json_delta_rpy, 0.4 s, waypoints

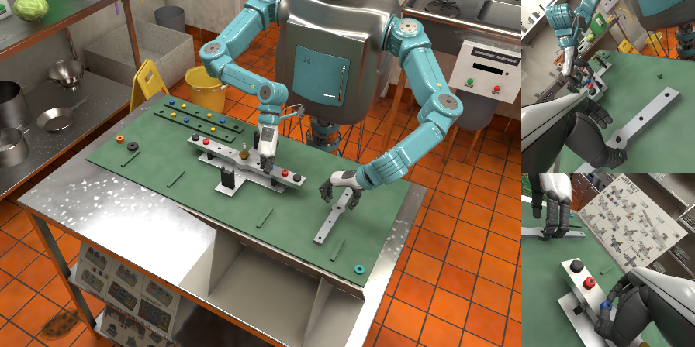R 549 31 59, -2 2 -100, 97 26 -2, 6, tips 18 32 106, 18 60 108, 7 45 63. L 555 262 49, 0 0 -100, 2 100 0, 50, tips 15 -14 125, 21 -79 126, 4 -79 126. Base. Camera 1410 474 978, -63 -34 -70, -49 87 1

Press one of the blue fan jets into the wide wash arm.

{"right": {"position": {"x": -0.2, "y": -0.2, "z": -5.5}, "rotation": {"roll": -0.5, "pitch": 0.8, "yaw": -0.1}, "grip": 0.00, "thumb": {"thumb_x": 2.0, "thumb_y": 21.0, "thumb_z": -12.3}, "index": {"index_x": 5.0, "index_y": -21.3, "index_z": -13.6}, "middle": {"middle_x": 0.0, "middle_y": 0.0, "middle_z": -0.1}}, "left": {"position": {"x": 1.9, "y": 0.5, "z": -1.2}, "rotation": {"roll": 0.0, "pitch": 0.1, "yaw": 0.0}, "thumb": {"thumb_x": 0.0, "thumb_y": 0.4, "thumb_z": 0.0}, "index": {"index_x": 0.7, "index_y": -0.1, "index_z": 0.0}, "middle": {"middle_x": 0.0, "middle_y": 0.2, "middle_z": 0.0}}, "base": {"forward": 0.1, "left": 0.1, "turn_left": 0.0}}
